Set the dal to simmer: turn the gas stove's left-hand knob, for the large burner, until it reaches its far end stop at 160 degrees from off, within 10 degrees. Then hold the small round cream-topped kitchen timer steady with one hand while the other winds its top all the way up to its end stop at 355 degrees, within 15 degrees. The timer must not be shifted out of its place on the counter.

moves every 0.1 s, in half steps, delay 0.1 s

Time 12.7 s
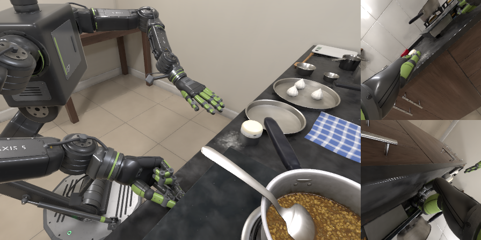C537 R497599313581514443532571563003t517541622i524559625m507558624r490543556l478542551e397540286 L514612407532591473439541568028t555396575i527359601m505347602r483355597l461379588e461554505

R500500498438482543500
R498498498438480543500
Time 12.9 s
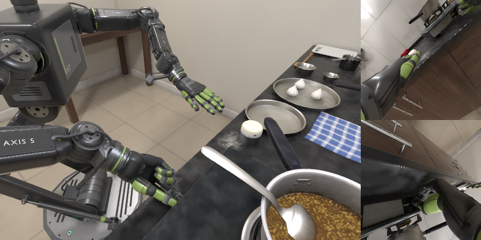C537 R497599313582514445520584551003t517541622i524559625m507558624r490543556l478542551e401541286 L514612407532591473439541568028t555396575i527359601m505347602r483355597l461379588e461554505

R498498498440480545500
R500498496440480547500
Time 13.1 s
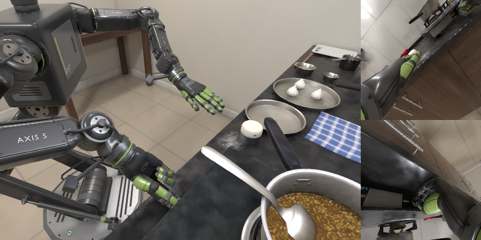C537 R497599313584517448501595532003t517541622i524560625m507558625r490543556l478542551e406545286 L514612407532591473439541568028t555396575i527359601m505347602r483355597l461379588e461554505

R500498496442480547500
R500496496444480551500
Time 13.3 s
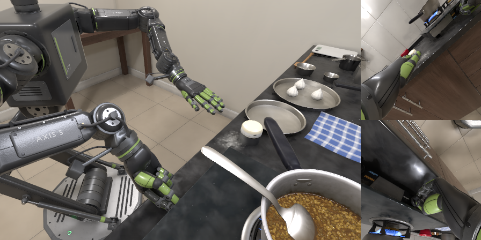C537 R497599313584521450482598510003t517541622i524559625m507558625r490543556l478542551e412552287 L514612407532591473439541568028t555396575i527359601m505347602r483355597l461379588e461554505

R500494496447478554500
R500494496449478554500t501521491m498487493r500500499
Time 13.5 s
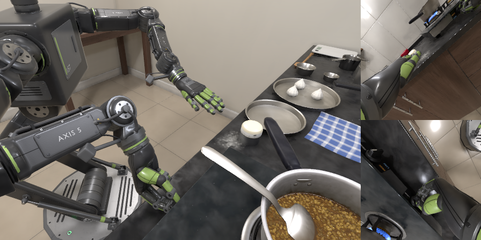C537 R497599314583529452462592489003t517541622i524559625m507559625r490543556l478542551e418559289 L514612407532591473439541568028t555396575i527359601m505347602r483355597l461379588e461554505

R500492496447476554500e560536523
R500492496448472550500e552524524
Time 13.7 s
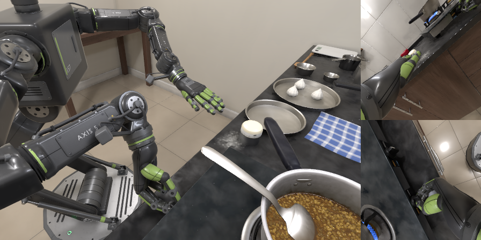C537 R497599314580538454446578469003t516541622i524559624m505558625r490543556l478542551e425563292 L514612407531591473439541568028t555396575i527359601m505347602r483355597l461379588e461554505

R500494498457476539500e537514517
R498494498466482523500e529490512
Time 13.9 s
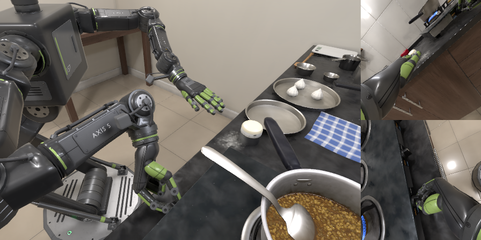C537 R496599314578543455438562452003t516540623i523559624m505558625r490543556l478542550e429565294 L514612407532591473439541568028t555396575i527359601m505347602r483355597l461379588e461554505

R498494498471484516500e526464506
R498494498471484514500e528450506
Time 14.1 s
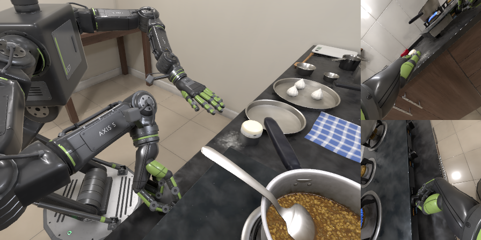C537 R496600314578544455438549439004t516539623i523559624m505557624r490543556l478542550e432561294 L514612407532591473439541568028t555396575i527359601m505347602r483355597l461379588e461554506

R500492500471484514500t502523489e529448508
R500492500469484513500e531448511
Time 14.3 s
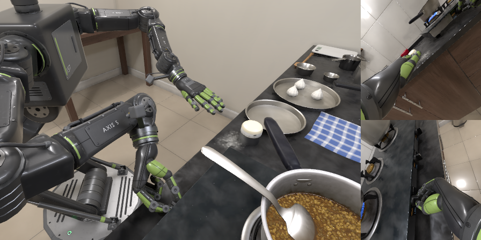C537 R496600314578544455439539431003t517539623i523558624m505556624r490543556l478542550e435556295 L514612407532591473439541568028t555396575i527359601m505347602r483355597l461379588e461554506

R500492498469482515500t501526488i498486496m500488494e533446517 Le500500500
R500490498469482515500e533446519 Le502500498
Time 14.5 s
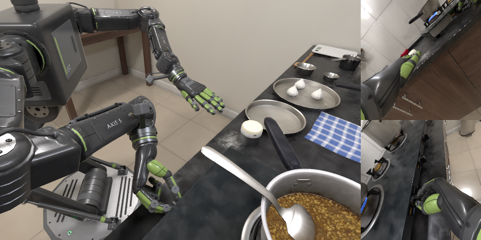C537 R496600314578544455441529425003t517538623i523558624m505555624r490543556l478542550e439550297 L514612407531591473439541568028t555396575i527359601m505347602r483355597l461379588e461554506

R500490498471484514500e530450521
R500490498475484510500e524460520
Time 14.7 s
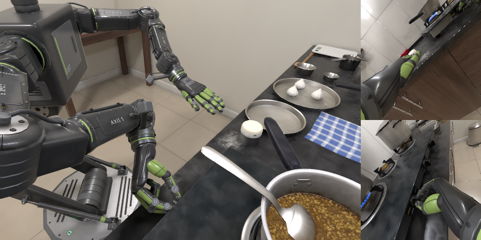C537 R496600314578544455444517419003t517537624i523557625m504554623r490543556l478542550e443545299 L514612407531591473439541568028t555396575i527359601m505347602r483355597l461379588e461554506

R502490498484490505500t500529486i499489496m501492496
hold
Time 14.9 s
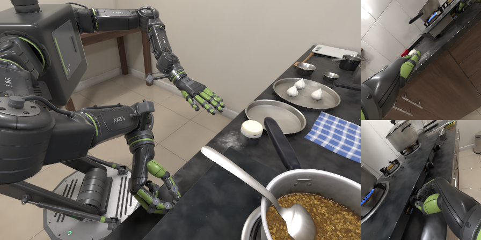C537 R495600314578544455446510416003t518537624i523557625m505553623r490543556l478542550e444543301 L514612407531591473439541568028t555396575i527359601m505347602r483355597l461379588e461554506

hold
R498496502500500500500
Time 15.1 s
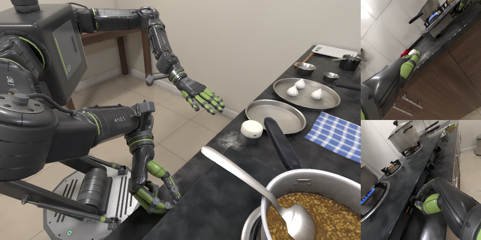C537 R495600314578544455446510416003t518537624i523557625m506553623r490543556l478542550e445543301 L514612407532591473439541568028t555396575i527359601m505347602r483355597l461379588e461554506

hold
Rt498530485m500494496
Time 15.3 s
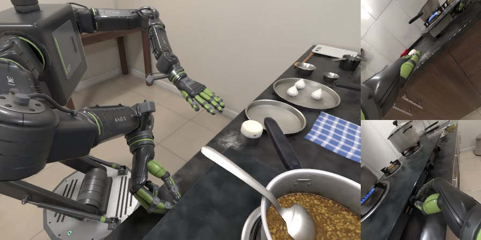C537 R495600314578544455446510416003t519537624i523557625m506553623r490543556l478542550e445543301 L514612407531591473439541568028t555396575i527359601m505347602r483355597l461379588e461554506

hold
R498496502500500500500
hold
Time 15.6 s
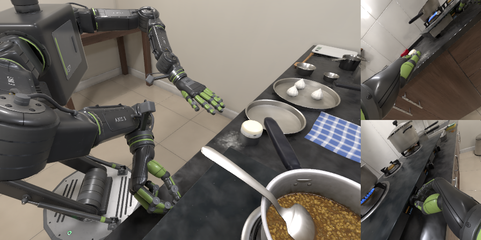C537 R495600314577544454445510417003t519537624i523557625m507553623r490543556l478542550e445543301 L514612407531591473439541568028t555396575i527359601m505347602r483355597l461379588e461554506

hold
Rt497530485m499495497
Rt499526489i498490496
R500494500504500494500t498513495i499495498m500498499
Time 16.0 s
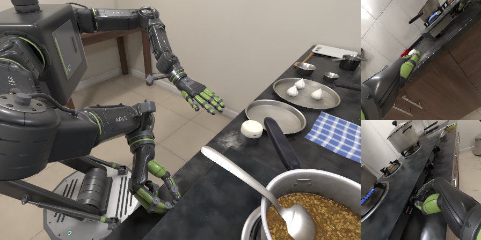C537 R495600314577544454445510417003t518537624i523557625m506553623r490543556l478542550e445543301 L514612407531591473439541568028t555396575i527359601m505347602r483355597l461379588e461554506

R502490498513504489500t500499500i500501500m501500500
R502490500513506489500t500497500i501503500m501502500
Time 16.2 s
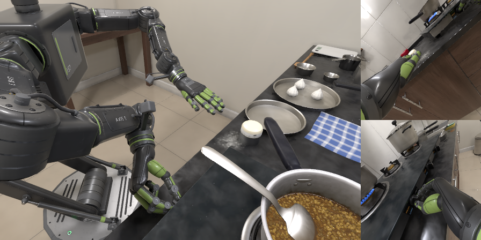C537 R495600314578543455444516418005t518536624i523557624m507554623r490543556l478542550e444543300 L514612407531591473439541568028t555396575i527359601m505347602r483355597l461379588e461554506

R498490504t501500500i501501501m500500499
R489486517502496500500t501499500i501503501m500502500
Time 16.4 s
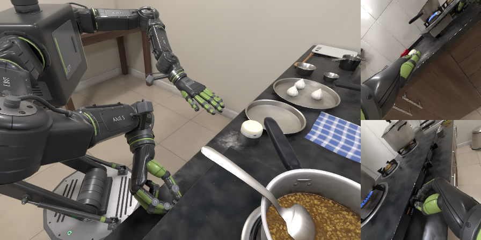C537 R495599314579542455444519420008t518535624i523559625m507556624r490543556l478542550e443543300 L514612407532591473439541568028t555396575i527359601m505347602r483355597l461379588e461554506

R475480532502488502500t500494500i500506500m500506500r500500501l500500501e498482500
R472470546504484502500t498489500i500512499m500514501r500498504l500498503e507464513 L498498502
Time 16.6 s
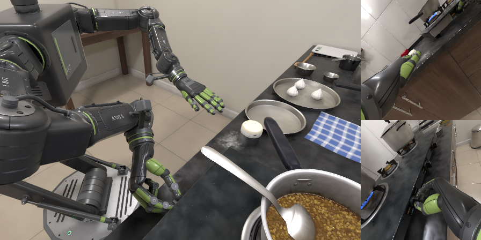C537 R494598316579543457445519418010t518534624i524562626m507557624r490543556l478542550e443541300 L514612407531591473439541568028t555396575i527359601m505347602r483355597l461379588e461554506

R479464556504484504500i499511499m499513501r500499504l501497504e518454522
R491460563502486504500t498494500i500505500m499508501r500498506l500499504e530452531
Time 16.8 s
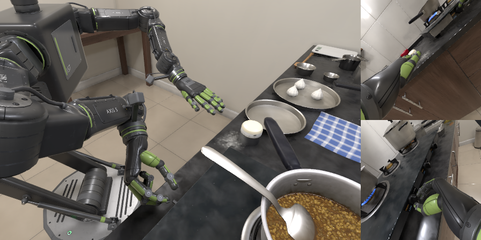C537 R491594323582545464452520415029t517526624i524571625m507568624r490541559l478540553e445536302 L514612407532591473439541568028t555396575i527359601m505347602r483355597l461379588e461554506

R500454568502486504500t498498500m499502501l500500503e535450541
R504466550502490502500i500497500r500500504l500500502e524466530
